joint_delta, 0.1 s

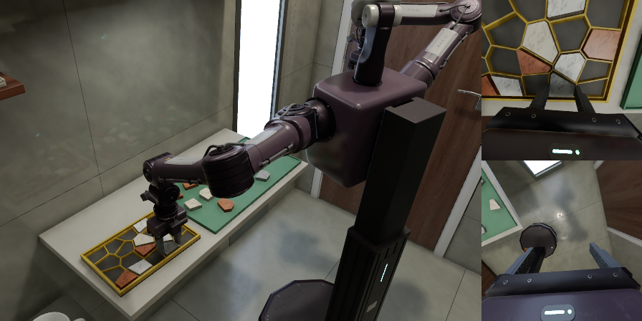R joints 7 133 6 122 -74 43 128, 355 -365 313, 0 0 -100, 0 -100 0, 110. L joints 72 115 -100 111 -63 -2 -85, 217 545 27, 0 0 -100, 19 -98 0, 49. Torso joints 750. Base. Camera -572 862 908, 67 -48 -56, -56 -82 3

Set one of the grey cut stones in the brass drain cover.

L500501500501500500500515 B500500500
